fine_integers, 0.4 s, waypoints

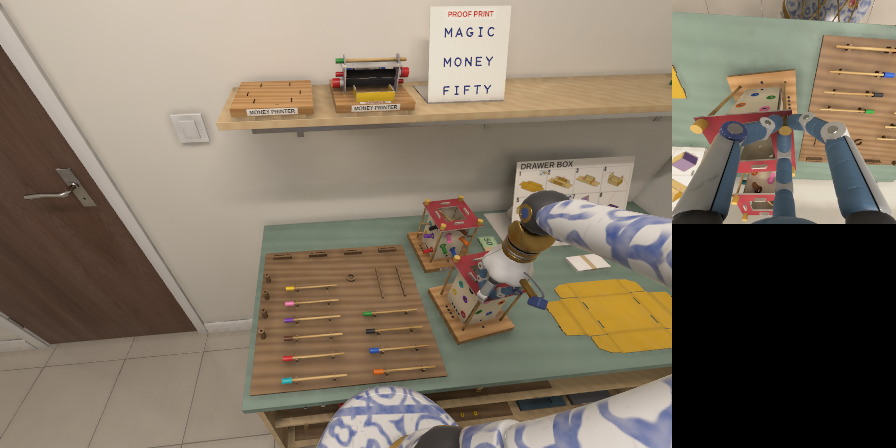R 383 -206 1003, 6 0 -100, 39 92 2, 9, tips 0 -10 146, 10 7 146, -13 8 146. Base. Head -2 43. Camera 23 149 1563, 73 -2 -68, -3 -100 0
38345,-20608,100280,6217,30235,153,925,0,-1028,14569,1043,664,14606,-1309,778,14573,0,0,0,-286,7535

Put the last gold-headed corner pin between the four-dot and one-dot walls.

38432,-20695,99799,6217,30179,164,0,-100,-233,14080,-246,202,13902,86,71,13774,1,9,0,-299,7531
